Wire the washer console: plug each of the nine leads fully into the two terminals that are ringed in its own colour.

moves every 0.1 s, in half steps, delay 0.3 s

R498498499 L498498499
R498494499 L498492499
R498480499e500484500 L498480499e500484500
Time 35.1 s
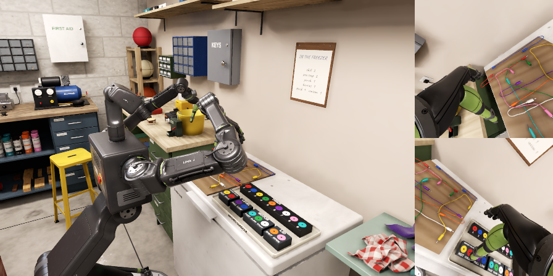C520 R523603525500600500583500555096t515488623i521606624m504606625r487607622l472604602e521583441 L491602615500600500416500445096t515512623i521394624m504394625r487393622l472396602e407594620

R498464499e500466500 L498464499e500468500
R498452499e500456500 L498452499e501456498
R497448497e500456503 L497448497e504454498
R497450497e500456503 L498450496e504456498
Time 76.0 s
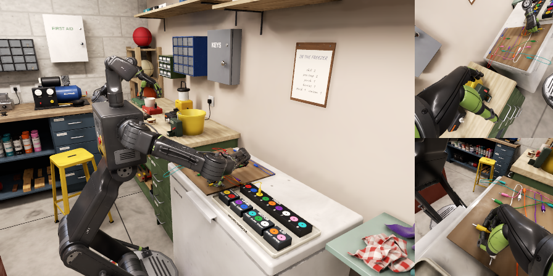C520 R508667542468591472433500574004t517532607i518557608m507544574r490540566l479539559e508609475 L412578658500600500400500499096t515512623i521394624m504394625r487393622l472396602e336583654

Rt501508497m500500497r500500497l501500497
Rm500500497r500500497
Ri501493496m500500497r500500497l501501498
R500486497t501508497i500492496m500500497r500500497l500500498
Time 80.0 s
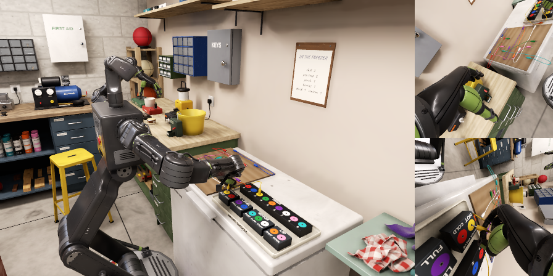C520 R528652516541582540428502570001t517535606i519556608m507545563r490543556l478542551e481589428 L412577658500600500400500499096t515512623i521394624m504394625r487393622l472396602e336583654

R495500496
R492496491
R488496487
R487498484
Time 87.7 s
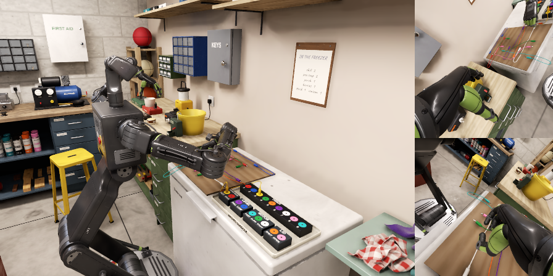C520 R500643557487599491434498575011t518528606i518565608m506544574r490541566l479539559e508603470 L412578658500600500400500499096t515512623i521394624m504394625r487393622l472396602e336582654

R473546574495502509500
R479544555496502505500
R487532536
R490522521
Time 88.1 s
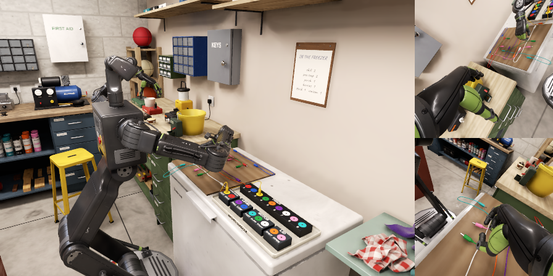C520 R493652577476596482435498576011t518528606i518565608m506544574r490541567l479539559e510608493 L412578659500600500400500499096t515512623i521394624m504394625r487393622l472396602e336582654

R495512509
hold
hold
hold
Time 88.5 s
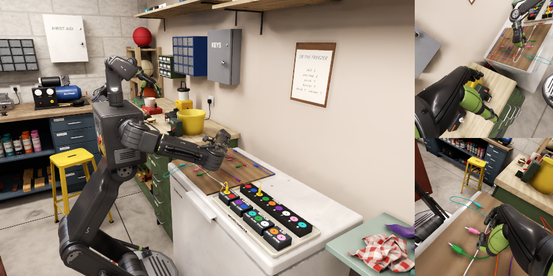C520 R490659585475595481435498576011t518528606i518565608m506544574r490541567l479539559e508613503 L412578659500600500400500499096t515512623i521394624m504394625r487393622l472396602e336582654

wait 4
R495504493500498500500
R492510491
R489516488498496499500
R489518488498496499500
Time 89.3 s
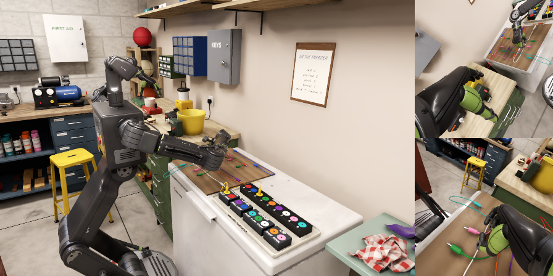C520 R490659585475595482435498576011t518528606i518565608m506544574r490541567l479539559e508613503 L412578659500600500400500499096t515512623i521394624m504394625r487393622l472396602e336582654

R488520490498496499500
R489520491
R492518493500498500500
R497518495
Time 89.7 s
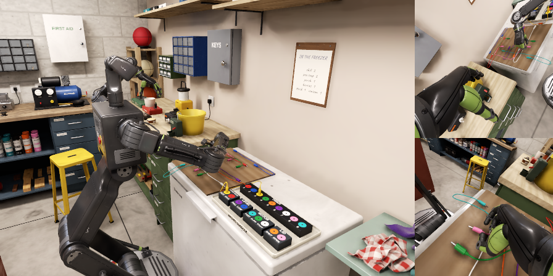C520 R488663583476595480433499575011t518528606i518565608m506544574r490541567l479539559e507615502 L412578658500600500400500499096t515512623i521394624m504394625r487393622l472396602e336582654

R498512496
R500506497
R500504497
Rt499500501
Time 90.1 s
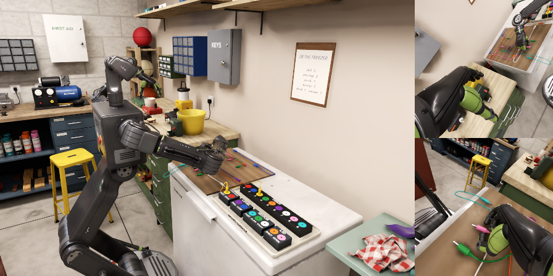C520 R487668582476595479432499574011t518528606i518565608m506544574r490541567l479539559e506617502 L412578659500600500400500499096t515512623i521394624m504394625r487393622l472396602e336582654

hold
hold
hold
hold
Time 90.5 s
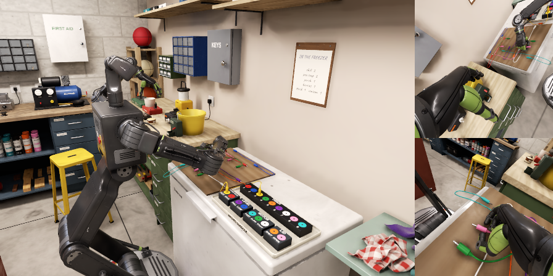C520 R487668582477595479432499574011t518528606i518565607m506544574r490541567l479539559e506617502 L412578658500600500400500499096t515512623i521394624m504394625r487393622l472396602e336582654

R500498497t499504501i500496501
R501494496
Rt500504500i501495500
Rt500503500i501494500
hold
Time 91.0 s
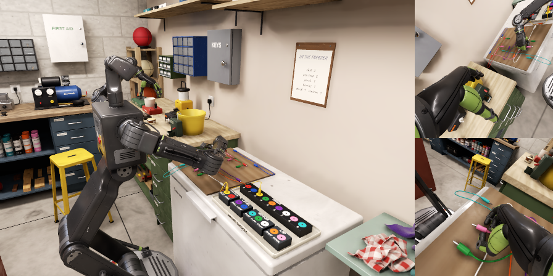C520 R487668582477595479432500574010t518529606i518565608m506544574r490541567l479539559e506617502 L412578658500600500400500499096t515512623i521394624m504394625r487393622l472396602e336582654

Rt500501500i500495500
Rt500498499i500498499
Rt501502498i501496497m500500498r500500498l500500499
Rt501506497i501494496m500500497r500500497l500500497
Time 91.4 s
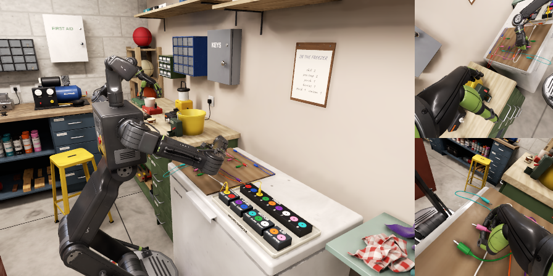C520 R487667582477595479432499574002t517534607i519558609m506544574r490541567l479539559e506617502 L412578659500600500400500499096t515512623i521394624m504394625r487393622l472396602e336582654

Rt501507497m500500497
R498494499t501508497i501493497m500500497r500500497l501501497
R497480500m500500497r500500497e507484504
R496462505m500500497r500500497l501501498
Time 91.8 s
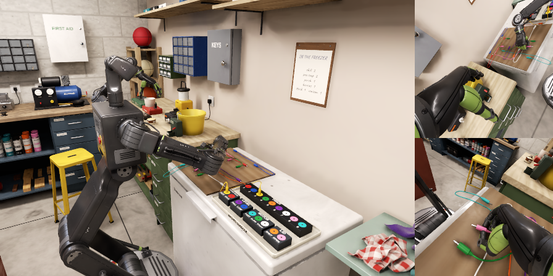C520 R487667582476595479432499574001t518534606i519556607m506544573r490541565l479539558e506617502 L412578658500600500400500499096t515512623i521394624m504394625r487393622l472396602e336582654

R487446518m500500497r500500497l500500498
R478436534m500500497l500500498
R472438545m500500497r500501497l500500498
R470442550
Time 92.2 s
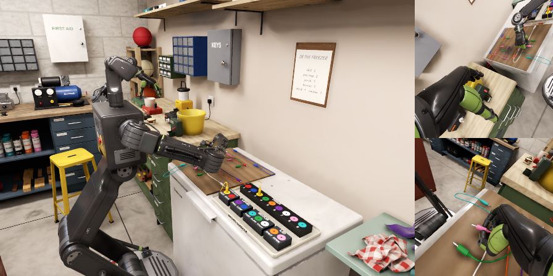C520 R487664582477595479432499574000t518535606i519556608m507544569r490540561l479540555e507614502 L412578658500600500400500499096t515512623i521394624m504394625r487393622l472396602e336583654

R471442552m500500497r500501498l500501498
R472442550501500498500
R475442550m500501498r500501498
R477442551e487460558
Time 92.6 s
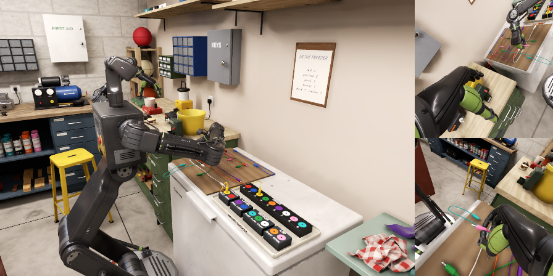C520 R481651592477595479432500574000t518535606i519556608m507544565r490541558l479540552e507609511 L412578659500600500400500499096t515512623i521394624m504394625r487393622l472396602e336583654

R477442551
R478440547
R486432538
R495428527
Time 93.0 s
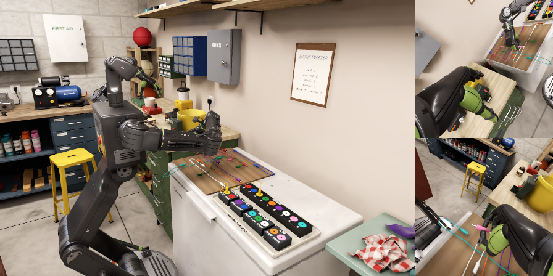C520 R476638604477595479432500574001t518535606i519556608m507545563r490542556l478541551e505602523 L412578658500600500400500499096t515512623i521394624m504394625r487393622l472396602e336583654

R503438515
R505452507
R503470503
R500486500
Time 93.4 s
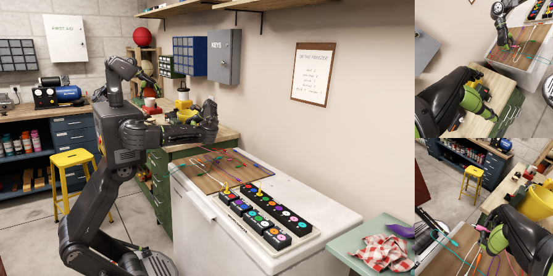C520 R473624613477595479432500574001t518535606i519556608m507545563r490542556l478541551e502594533 L412578659500600500400500499096t515512623i521394624m504394625r487393622l472396602e336583654

R500494497
hold
hold
R514500478503506497500
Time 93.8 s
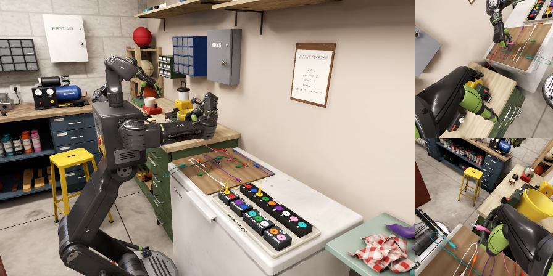C520 R473618614477595479432500574001t518535606i519556608m507545563r490542556l478541551e500590535 L412578658500600500400500499096t515512623i521394624m504394625r487393622l472396602e337583654

R531502455504512493500e533500444
R546502431506516490500e542500420
R556502416508520488500e542504402
R562506413508522488500e536506391
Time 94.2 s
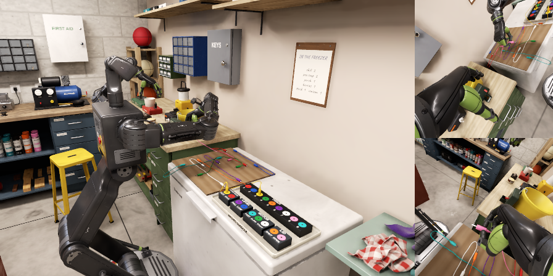C520 R476618612478596481435500576001t518535606i519556608m507545563r490542556l478541551e502590533 L412578659500600500400500499096t515512623i521394624m504394625r487393622l472396602e336583654

R562508413506522487500e526504393
R559506413506522487500e518502391
R560504415507522485500
R560506415507522485500
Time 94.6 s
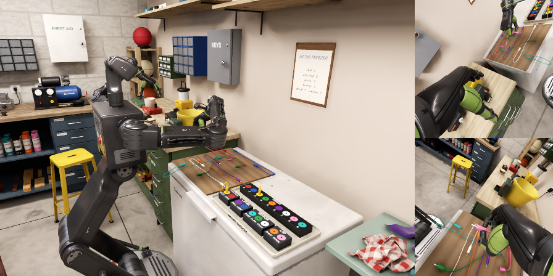C520 R489619595485598489447501585001t518535606i519556608m507545563r490542556l478541551e511591511 L412578658500600500400500499096t515512623i521394624m504394625r487393622l472396602e336582654

R560504415506522487500
R562506413506522487500
R560506415506524487500
R560506415505522485500e475494410
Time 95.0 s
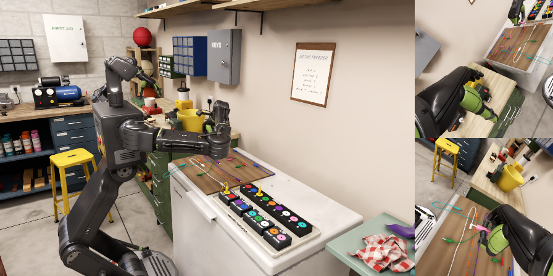C520 R502621577495600497462501593001t518535606i519556608m507545563r490542556l478541551e513592487 L412578658500600500400500499096t515512623i521394624m504394625r487393622l472396602e336583654

R560506415503522484500e470490413
R560506415502522483500
R559506416499522483500
R559506416497522485500
